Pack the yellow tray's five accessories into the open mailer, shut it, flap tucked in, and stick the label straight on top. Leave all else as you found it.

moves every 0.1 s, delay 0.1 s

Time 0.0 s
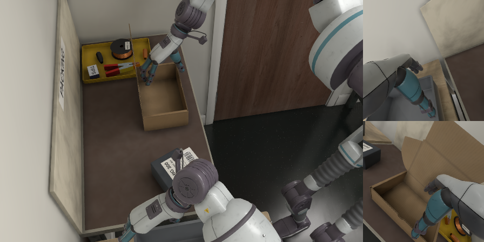C553 R486741486500600500409500458119t521486652i530630654m506630655e575600532 L482732335500600500591500542119t522514652i530370654m506370654e585716270

hold
R500498500 L500497500e500503503
R500492500e502494501 L500491500e501506510
R499484499e503488503 L500484500e502504514
R499477500500500501500e503481502 L500477500499500501500e503498516
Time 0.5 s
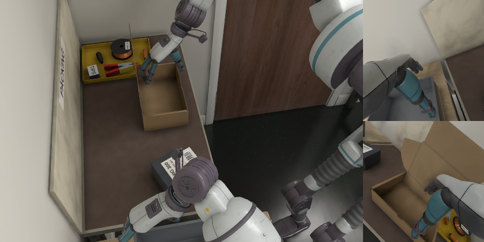C553 R486739486500600500409500458119t521486652i530630654m506630655e575599532 L482729335500600500591500542119t522514652i530370654m506370654e586718272

R500473500e503475500 L500472500e502493517
R500472500e503474499 L500471500e502488515
R500476500499500500500e502477501 L500475500e503485512
R500478500e501480503 L500478500e505484510
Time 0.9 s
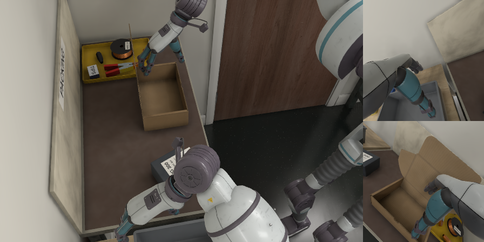C553 R486727486499600500409499458119t521486652i530630654m506630655e577589532 L482717335499600500591501542119t522514652i530370654m506370654e586714279

R499477500500500501500e502479503 L499476500500500501500e505483511
R500476500e501478502 L500475501e505482511
R501478500e501480503 L501477500e506481511
R500479499e501482504 L501479500499500500500e507480511
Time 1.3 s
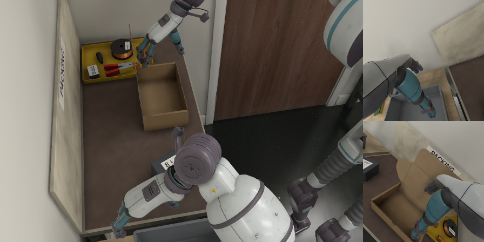C553 R486717486498600499409498458119t521486652i530630654m506630655e577580533 L482706335498600500591502542119t522514652i530370654m506370654e588707284

R500480500e501481503 L500480500e508480511
R500480500e501481503 L500480500e509481512
R500481500e500482502 L500482500e510482514
R501483500e499483501 L500485500e511483516
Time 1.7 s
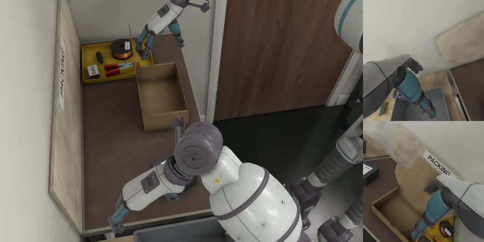C553 R486708485498600499409498458119t521486652i530630654m506630655e578572535 L482697335498600499591502542119t522514652i530370654m506370654e591698289

R501488501500500499500e498486501 L501491500500500499500e513486518
R501495501e496492501 L501499501501500499500e513492518
R501503500501500498500e494498499 L501508501501500499500e509503515
R501505500e496501499 L500509500e504507508
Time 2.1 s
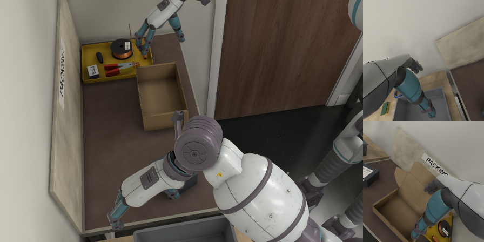C553 R486703486499600499409499458119t521486652i530630654m506630655e577565535 L482693335499600500591500542119t522514652i530370654m506370654e596692296

hold
hold
hold
R514499503 L502498501500500500500
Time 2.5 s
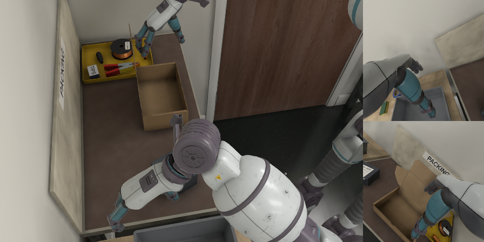C553 R486705486501600500409501458119t521486652i530630654m506630655e576566535 L482696335500600500591500542119t522514652i530370654m506370654e597694298

R526499505
R529498506 L500497501
R526499505
R515500503
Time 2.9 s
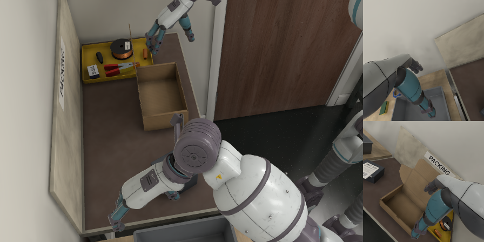C553 R496704488500600500409500458119t521486652i530630654m506630655e584568541 L482695335500600500591500542119t522514652i530370654m506370654e597694298

R504500500
hold
hold
R500499500
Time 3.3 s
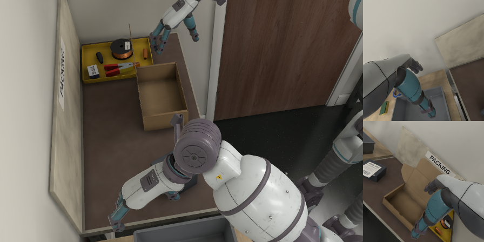C553 R498705488500600500409500458119t521486652i530630654m506630655e588568543 L482696335500600500591500542119t522514652i530370654m506370654e597694298

hold
R502498501
R501498501
R500499501
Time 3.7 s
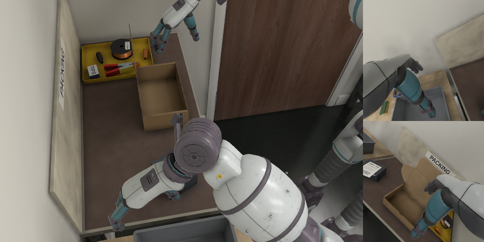C553 R499704488500600500409500458119t521486652i530630654m506630655e588568543 L482695335500600500591500542119t522514652i530370654m506370654e597694298

hold
hold
hold
B500498500
B499492500
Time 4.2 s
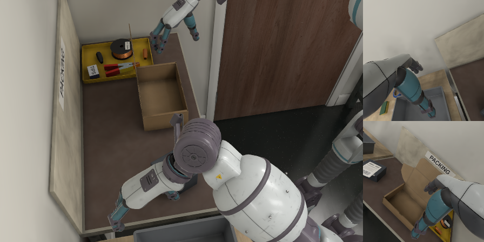C553 R499704488500600500409500458119t521486652i530630654m506630655e588567543 L482695335500600500591500542119t522514652i530370654m506370654e597694298

B497484500
B496476501
B495471501
B495469500
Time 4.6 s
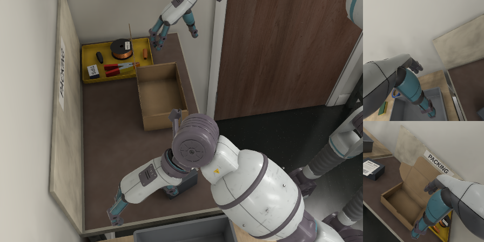C553 R497704493500600500409500458119t521486652i530630654m506630655e586567549 L481695340500600501591500542119t522514652i530370654m506370654e596694304

B496471500
B496475501
B497482501
B499490500
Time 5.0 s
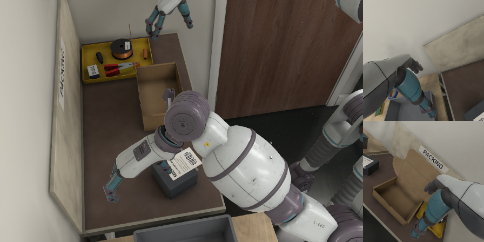C553 R493704507501600499409500458119t521486652i530630654m506630655e582567561 L477695354500600500591500542119t522514652i530370654m506370654e592694316

hold
hold
hold
hold
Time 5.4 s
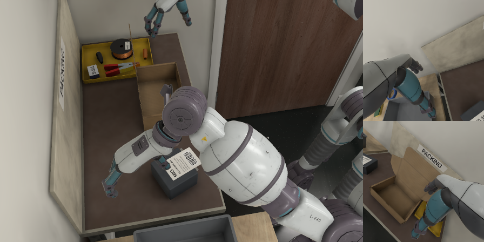C553 R493704509501600500409500458119t521486652i530630654m506630655e582567563 L476695355500600500591500542119t522514652i530370654m506370654e591694318

R500500501
hold
hold
hold
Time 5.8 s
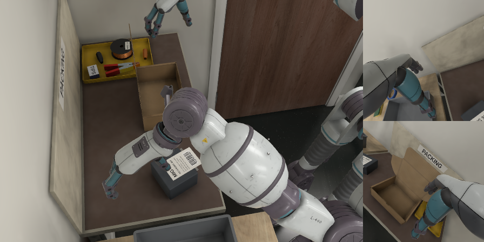C553 R493704508500600500409500458119t521486652i530630654m506630655e582567563 L476695355500600500591500542119t522514652i530370654m506370654e591694318

hold
hold
Rm500499500
Ri497500500m500482500
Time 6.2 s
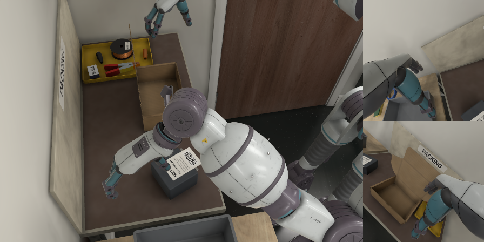C553 R493704508500600500409500458119t521486652i530630654m506630655e582567563 L476695355500600500591500542119t522514652i530370654m506370654e591694318

Ri494500500m500450485
Ri493500499m502433457
Ri494500499m503445442
Rm503473454
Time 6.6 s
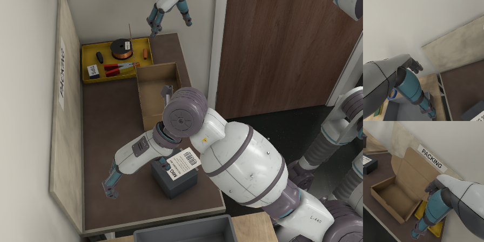C553 R493704508500600500409500458098t521486652i525629653m506581639e582567563 L476695355500600500591500542119t522514652i530370654m506370654e591694318

Ri499500500
hold
Rm500500498
hold
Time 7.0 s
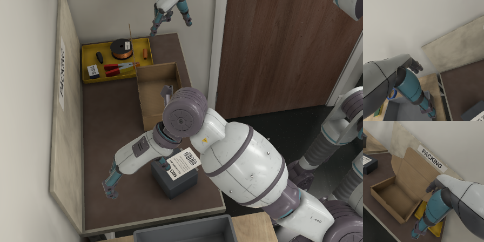C553 R493704508500600500409500458085t521486652i522629653m509555593e582567563 L476695355500600500591500542119t522514652i530370654m506370654e591694318

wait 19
R501491492
R503480484
R504472479
R505470476
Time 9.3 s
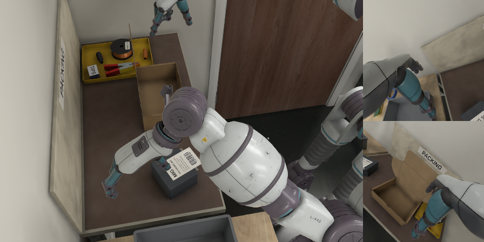C553 R493700505500600500409500458085t521486652i522629653m509555593e582564561 L476695355500600500591500542119t522514652i530370654m506370654e591694318

R505469475
R504470477
R503475480
R503481484
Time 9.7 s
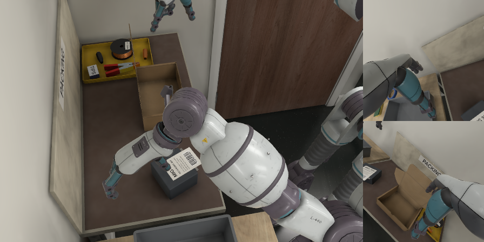C553 R495687495500600500409500458085t521486652i522629653m509555593e584551552 L476695355500600500591500542119t522514652i530370654m506370654e591694318

R502490492
R500496498
hold
hold
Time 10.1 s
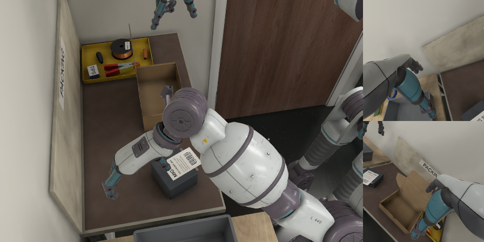C553 R496682491500600500409500458085t521486652i522629653m509555593e585545547 L476695355500600500591500542119t522514652i530370654m506370654e591694318

hold
hold
R499501499
hold
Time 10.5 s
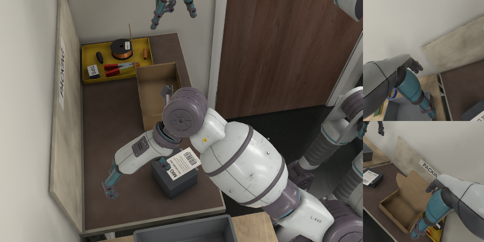C553 R496682491500600500409500458085t521486652i522629653m509555593e585545547 L476695355500600500591500542119t522514652i530370654m506370654e591694318

hold
hold
hold
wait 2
R499500500
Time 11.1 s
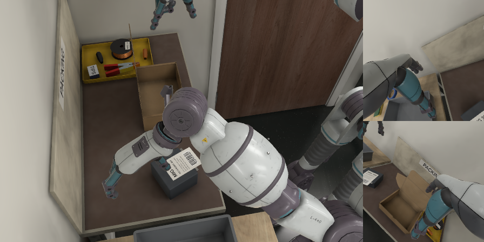C553 R496682491500600500409500458085t521486652i522629653m509555593e585546547 L476695355500600500591500542119t522514652i530370654m506370654e591694318

hold
R497500500
R495500499500499501500
R492500498501498502500
